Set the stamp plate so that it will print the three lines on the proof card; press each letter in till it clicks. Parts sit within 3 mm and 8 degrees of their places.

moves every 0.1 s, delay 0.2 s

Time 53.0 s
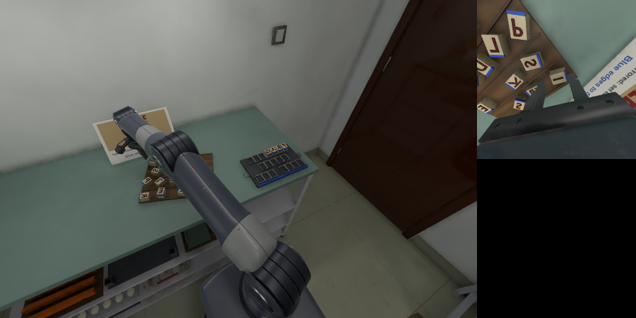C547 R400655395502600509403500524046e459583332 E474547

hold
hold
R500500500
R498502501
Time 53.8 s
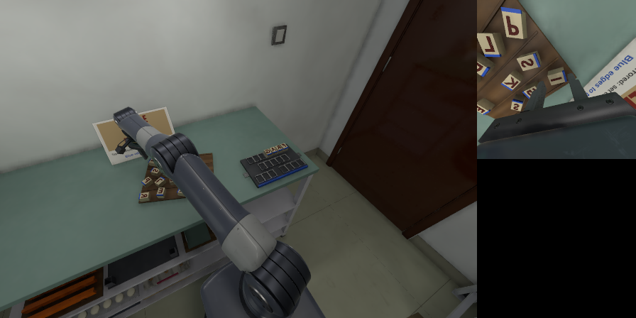C547 R400656396502600508403500524046e459586333 E474547

R501509499
R501509500
R501506500
R502503500
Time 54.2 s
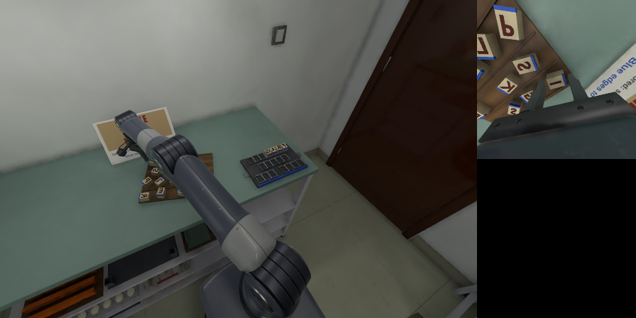C547 R399660396502600508403500524046e458587333 E474547

hold
hold
R501499499500500500478
hold
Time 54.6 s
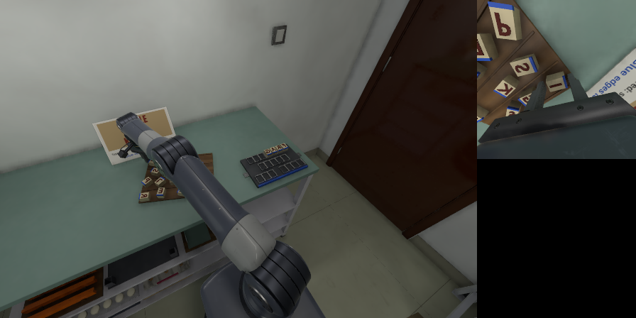C547 R399662396502600508403500524046e458588333 E474547

hold
R501499500
hold
hold
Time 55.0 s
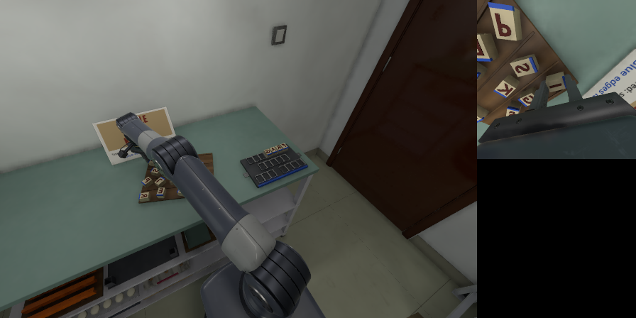C547 R399662396502600508403500524034e458588333 E474547

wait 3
R501499499
hold
hold
R501488499
R502477499
R507472500500497500500
R515475501500494500500
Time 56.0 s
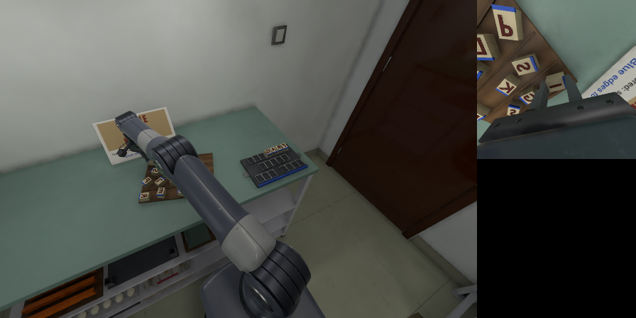C547 R399658396502600508403500524034e458588333 E474547

R529480502500489500500
R543486503500484500500
R555490504500478500500
R562492505500473500500
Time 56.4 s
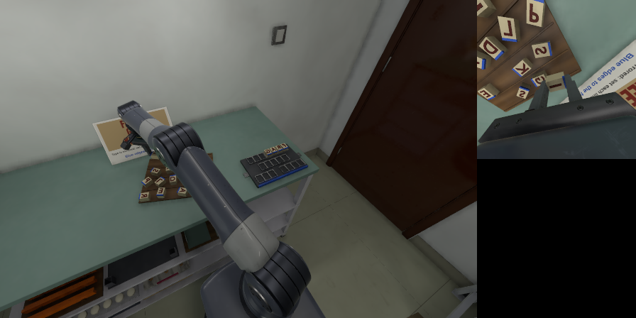C547 R406650396501600509401500514034e463577332 E474547

R564494505500470500500
R563495505500468499500
R561496504500467499500
R559498504500467499500
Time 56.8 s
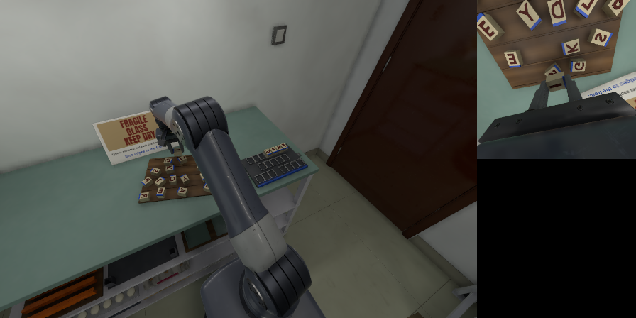C547 R434647399497600509404499470034e479559330 E474547

R558498504500467499500
R557498504500467499500
R555498504500468500500
R555499504500468500500
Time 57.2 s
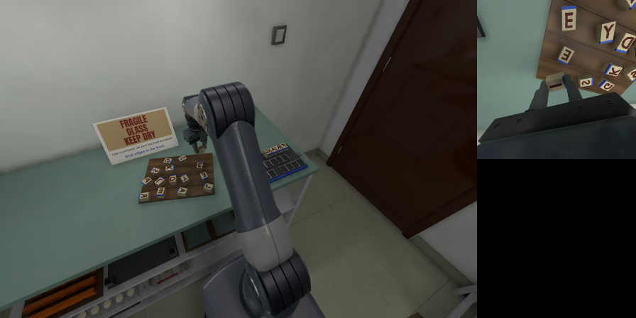C547 R459646401494600506430500428034e493551329 E474547

R557500504500467499500
R558500505500467499500
R559500505500467499500
R562501504500467500500
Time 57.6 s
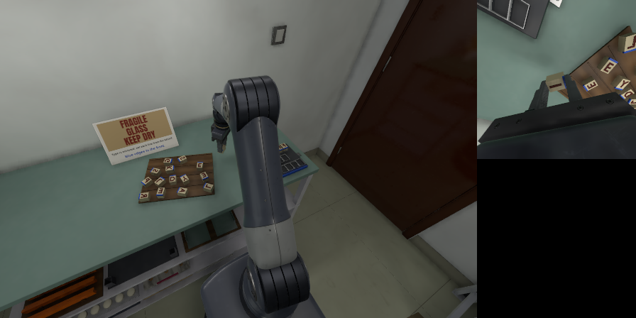C547 R483646403491600502471500404034e505548329 E474547

R562503504500469500500
R562504504500471499500
R555506504500476499500
R546509503501481500500
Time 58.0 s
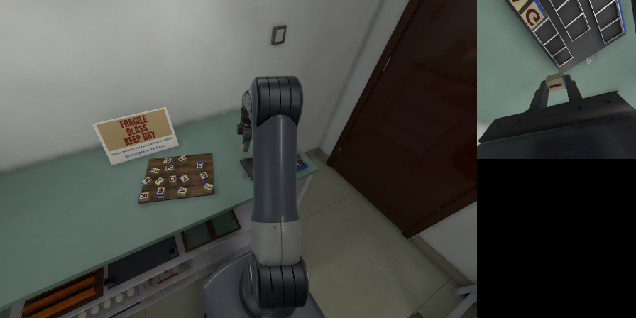C547 R509647405491600498518500402034e516548332 E474547

R531511502501487500500
R518511501500492499500
R507507500
hold
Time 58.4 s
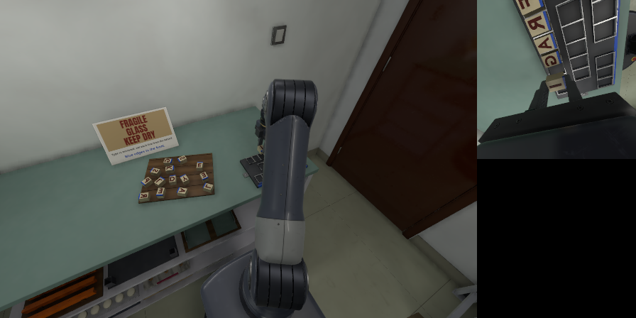C547 R526651406491600496542500409034e525551335 E474547

hold
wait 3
R499499499
hold
hold
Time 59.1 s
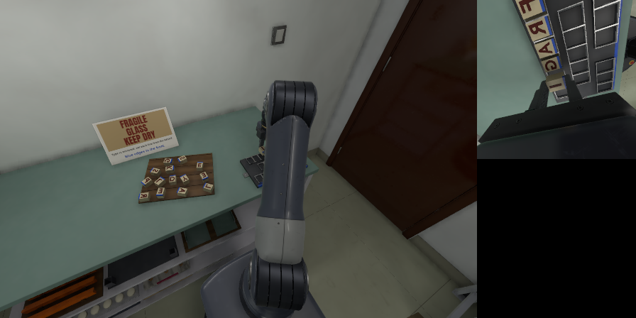C547 R528652406492600496543500410034e526552336 E474547

hold
R499503499501500501500
R499507499
R500510499
R500512499
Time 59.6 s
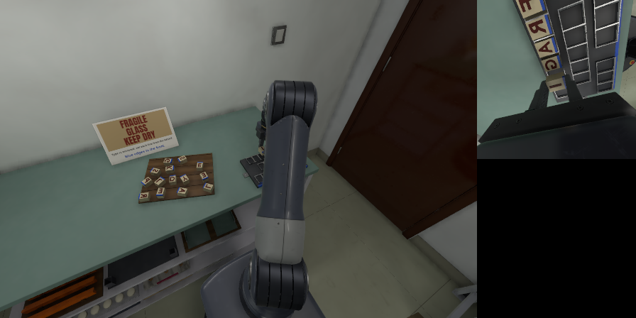C547 R527653406492600496543500410034e525552336 E474547

R500511499
R500509499
R500510499
R500512499
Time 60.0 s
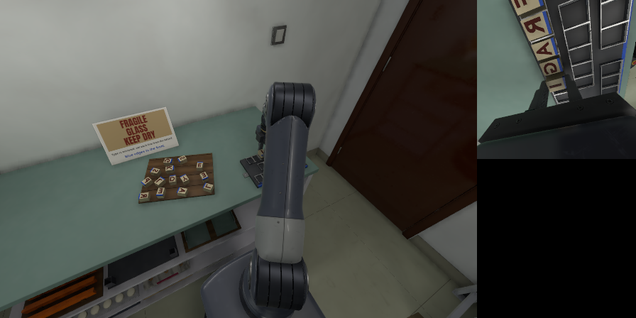C547 R527657406492600496543501410034e526554338 E474547

R499513498
R499518498
R499519498
hold
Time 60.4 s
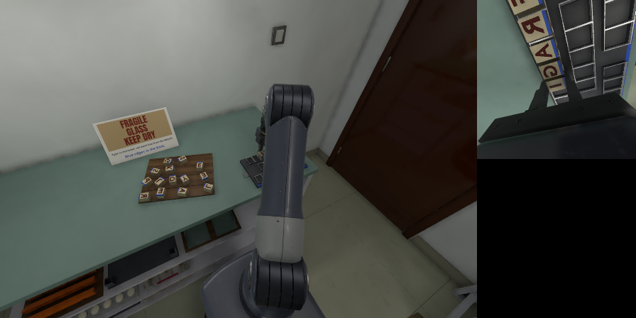C547 R527660407492600496543500410034e526556340 E474547

hold
R499510498
R499502498
R499500498
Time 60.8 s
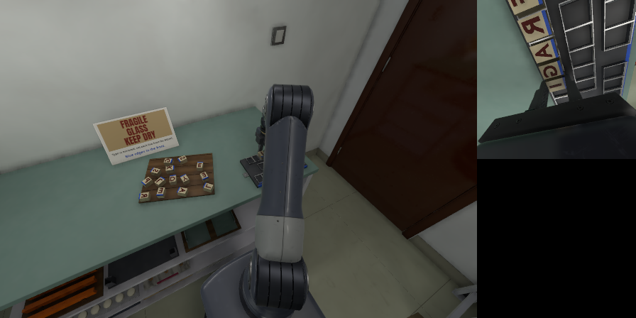C547 R527660407492600496543500410034e526556340 E474547

R499500498501500500512
hold
hold
hold
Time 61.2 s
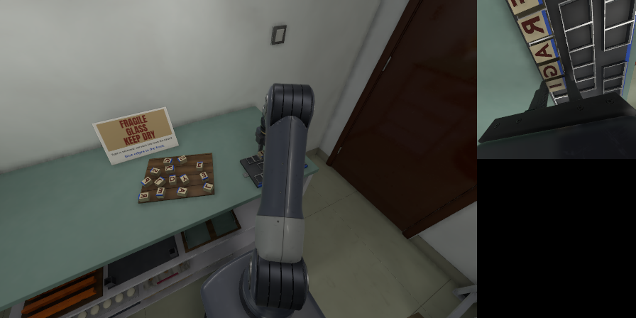C547 R527660406492600496543500410034e526555339 E474547

hold
R500499499
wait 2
R500490499
R498481498
